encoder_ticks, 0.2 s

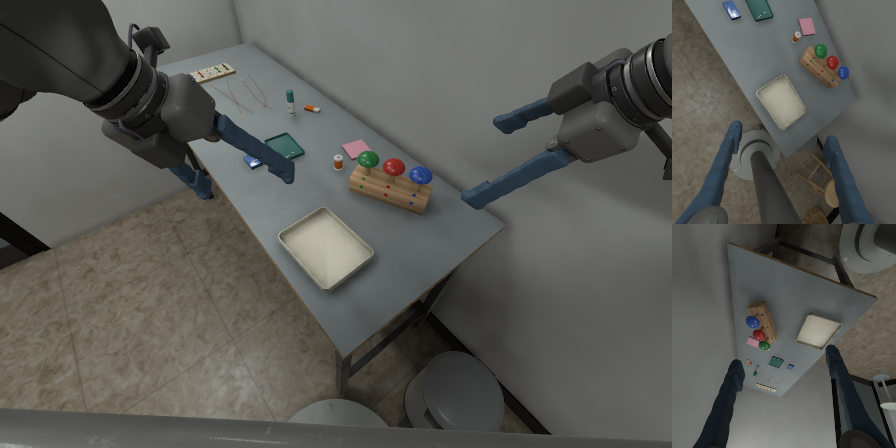R joints 83 65 -52 136 -122 106 -30, 432 -203 347, 44 31 -84, -85 44 -28, 124. L joints 82 53 -51 138 -125 118 45, 397 148 328, 32 -30 -90, -4 -95 31, 124. Camera 95 3 620, 61 3 -79, 4 -100 0
2988,2790,1462,3600,665,3254,1710,124,2983,2649,1464,3616,622,3385,2558,124

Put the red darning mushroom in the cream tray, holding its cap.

2853,2793,1478,3536,650,3073,1750,86,2983,2649,1464,3616,622,3386,2558,124
